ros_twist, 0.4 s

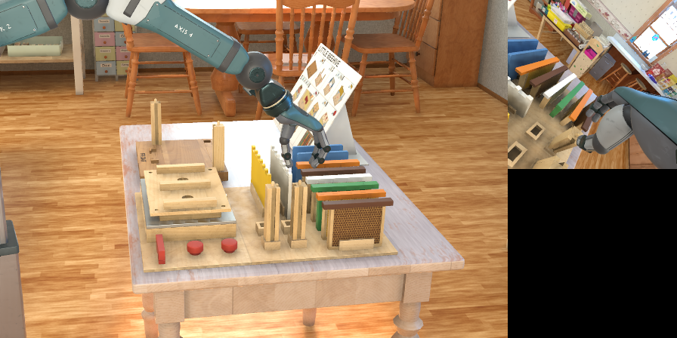R -65 -738 208, 1 0 -100, -19 -98 0, 37, tips 15 21 125, 24 73 125, 6 73 125. Base. Camera -1463 -46 804, 86 -36 -37, -38 -93 2

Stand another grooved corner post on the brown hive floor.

twist: {linear: {x: 0.000, y: 0.000, z: 0.000}, angular: {x: 0.00, y: 0.00, z: 0.00}}
gripper: {position: 0.037}
thumb: {thumb_x: 0.000, thumb_y: 0.000, thumb_z: 0.000}
index: {index_x: 0.000, index_y: 0.000, index_z: 0.000}
middle: {middle_x: 0.000, middle_y: 0.000, middle_z: 0.000}
cmd_vel: {linear: {x: -0.061, y: 0.000}, angular: {z: -0.004}}
